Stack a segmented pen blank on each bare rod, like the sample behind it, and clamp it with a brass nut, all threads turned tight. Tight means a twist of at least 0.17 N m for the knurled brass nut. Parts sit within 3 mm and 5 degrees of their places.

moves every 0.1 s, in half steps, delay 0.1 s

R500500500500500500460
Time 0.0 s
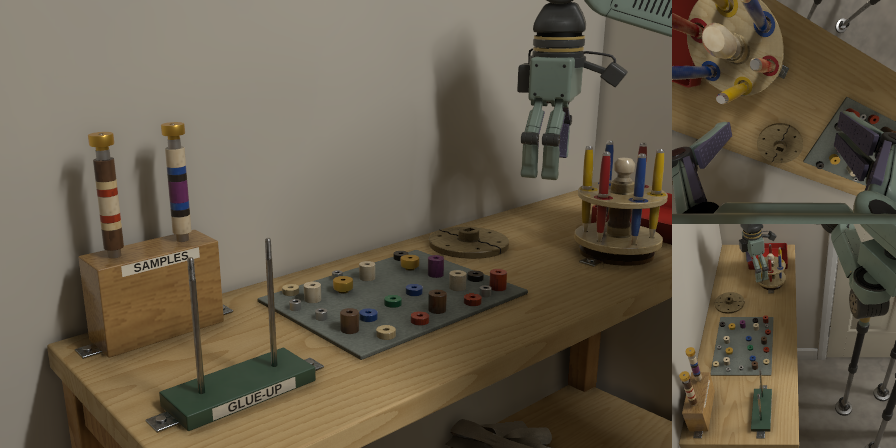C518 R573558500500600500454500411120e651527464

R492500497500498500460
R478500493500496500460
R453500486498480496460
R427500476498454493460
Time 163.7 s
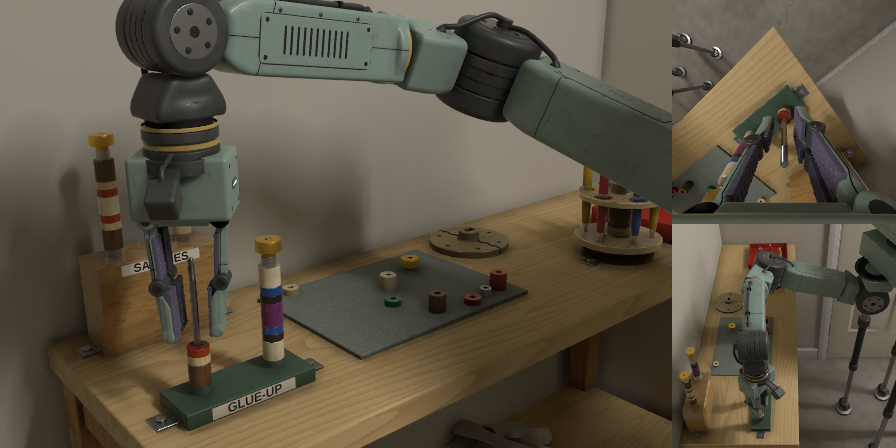C518 R469565405500600500400500503025e542519457

R505406507e509454479
R522428527e523466500
R539454551e543480526
R553486572e560496547
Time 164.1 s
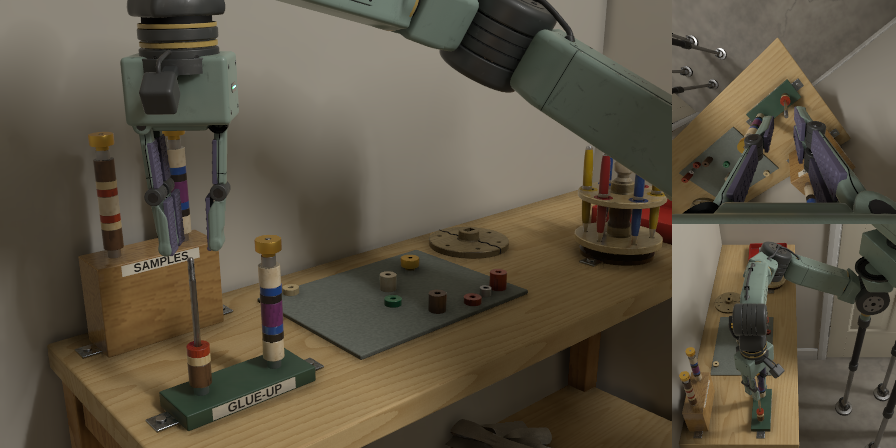C518 R472544409500600500400500503025e548510456

R559504580e569508554
R561518581e572516557
R561528581e573522555
R561536578e574526551
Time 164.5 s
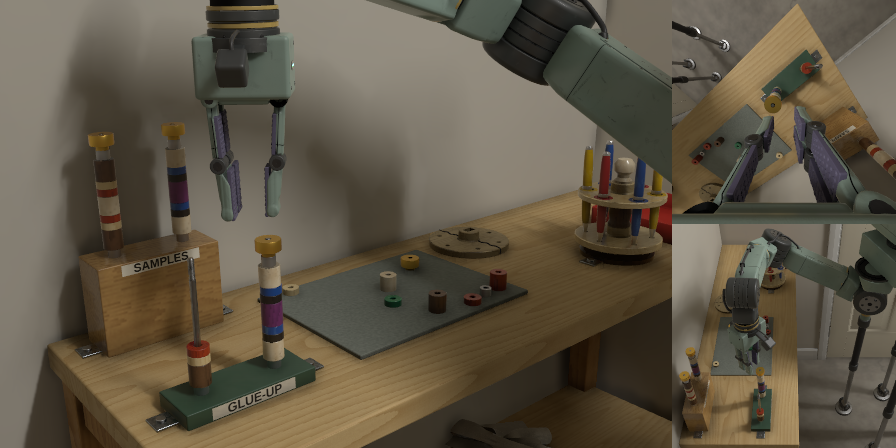C518 R483545424499600500400499503025e559511465

R561542578e575532547
R559544577e575534541
R557542576e572534534
R557544576e573534530
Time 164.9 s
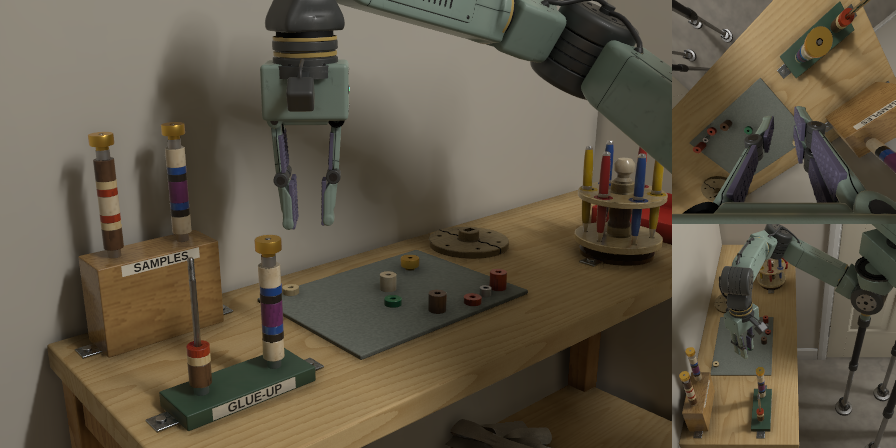C518 R497555443499600500400499503025e580520478

R557544576e575530524
R559546577e584506513
R557548576e583504507
R549548567e568520508
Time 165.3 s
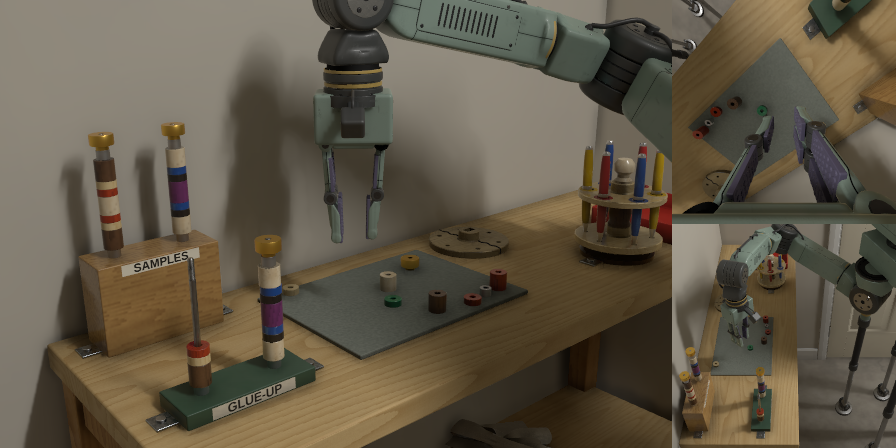C518 R509564460500600500400500504025e597523482

R542554556e552530508
R526546535e531526506
R512534514
R503518502
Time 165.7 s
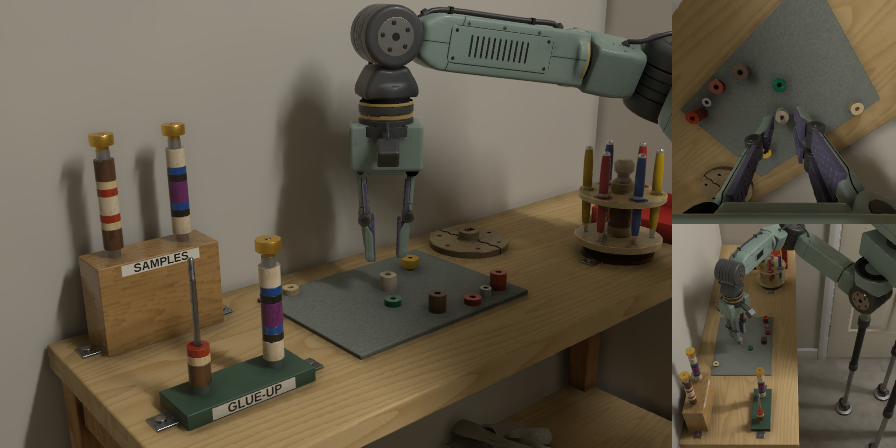C518 R516574470500600499400500504025e604528483

hold
hold
hold
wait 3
R500510500
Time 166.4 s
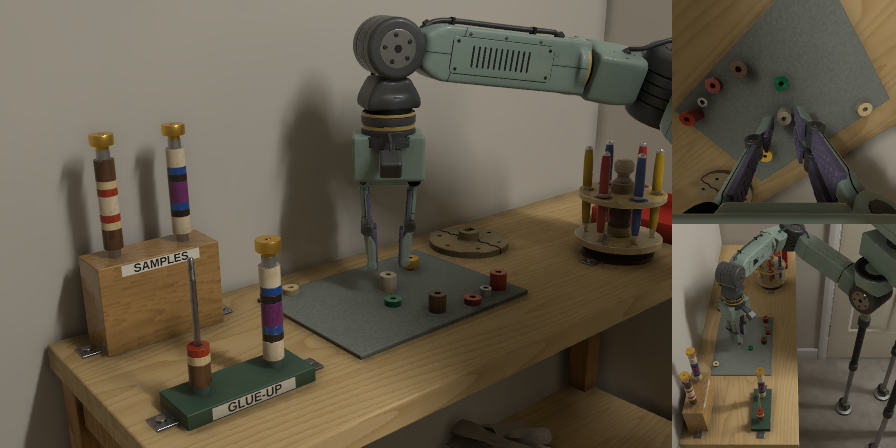C518 R517576470500600500400500503025e605530484

R500520500
R499526502
R499524502
R500516500
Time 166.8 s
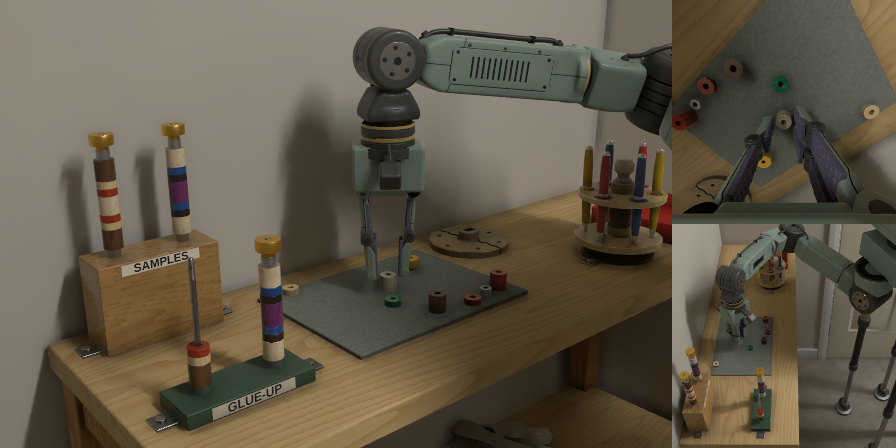C518 R516581471500600500400500504025e605532484

hold
hold
R500498500500500500474
hold
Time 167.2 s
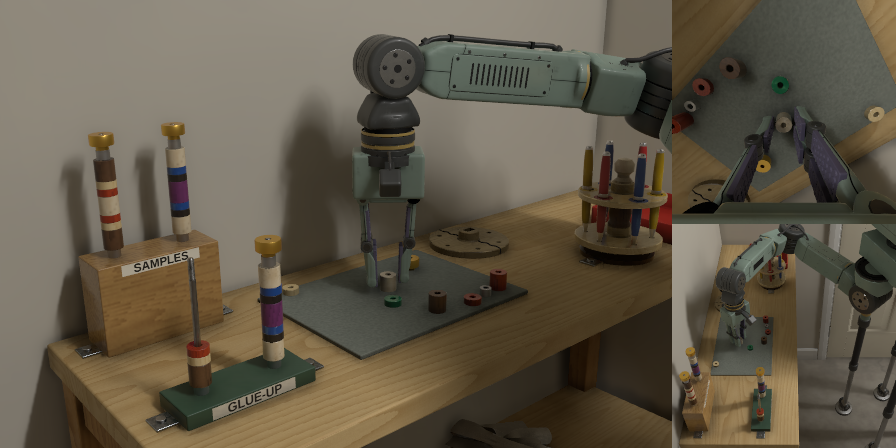C518 R517581470500600500400500504024e605533484

R500500500
hold
hold
hold
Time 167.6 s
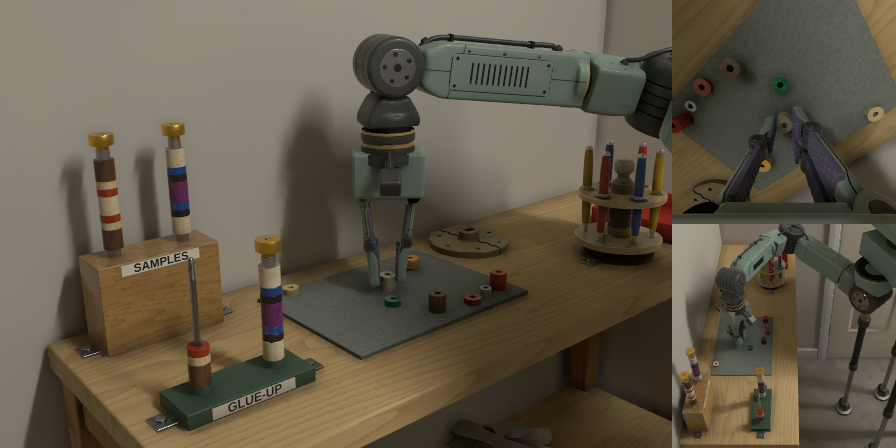C518 R517581470500600500400500504018e605533484

hold
hold
R500486500
R500468500
